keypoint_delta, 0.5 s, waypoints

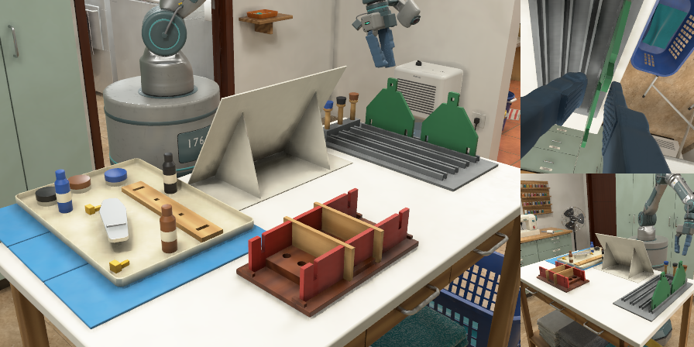R 373 428 1733, 23 94 -25, 73 1 68, 23. Base. Camera 1513, 0 41 91, 100 1 0

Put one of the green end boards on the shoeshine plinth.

R504501514501499501501499501 B500500500
